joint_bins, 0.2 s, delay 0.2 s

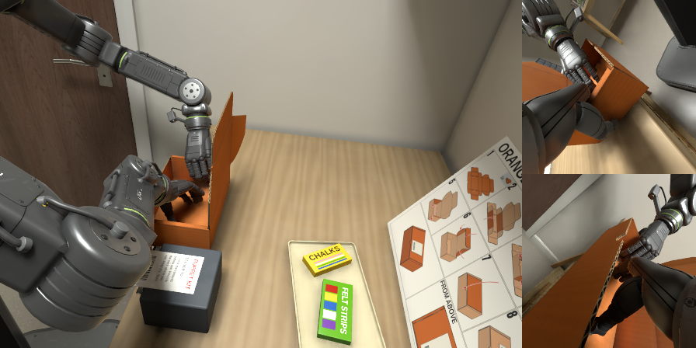R joints 52 22 -105 102 4 -49 38, 397 47 863, 36 -11 -93, 36 93 3, 81, tips 13 -10 102, 18 87 105, 3 90 105, -10 90 102, -23 88 86. L joints 28 45 -51 88 89 -59 -97, 447 176 869, 26 -9 -96, 33 95 0, 5, tips 13 -33 102, 18 -50 103, 3 -50 103, -10 -51 101, -23 -53 92. Torso joints 863. Base. Camera 394 -565 1442, 21 77 -60, 97 -21 7

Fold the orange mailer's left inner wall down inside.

128 128 128 128 128 128 128 226 128 128 128 128 128 128 128 128 128 128 128 128 128 128 128 128 128 128 128 128 128 128 0 129 120 124 128 132 126 129 131 127 128 131 128 128 130 127 128 128 128 128
